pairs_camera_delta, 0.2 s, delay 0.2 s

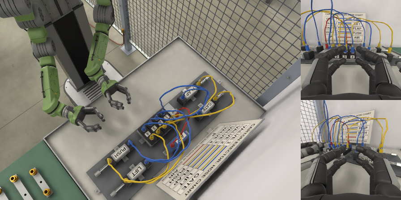R -234 103 1096, 94 27 -20, -33 86 -38, 24, tips 18 -20 146, 18 20 146, -18 20 147, -18 -20 146. L -123 13 1139, 67 64 -37, -74 61 -28, 24, tips 18 20 146, 18 -20 147, -18 -20 146, -18 20 147. Base. Camera 1159, 1 -40 -91

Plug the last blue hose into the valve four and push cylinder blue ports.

R: position x=-2 y=-2 z=+0 rotation rx=-0.1 ry=+0.0 rz=+0.0 grip=-1 thumb thumb_x=+0 thumb_y=-1 thumb_z=+1 index index_x=+0 index_y=+0 index_z=+0 middle middle_x=+0 middle_y=+0 middle_z=+0 ring ring_x=+0 ring_y=+0 ring_z=+0 | L: position x=-1 y=-3 z=+1 rotation rx=-0.1 ry=+0.0 rz=+0.0 grip=-1 index index_x=+0 index_y=+0 index_z=+0 middle middle_x=+0 middle_y=+0 middle_z=+0 ring ring_x=+0 ring_y=+0 ring_z=+0 | base forward=+0 left=+0 turn_left=+0.0
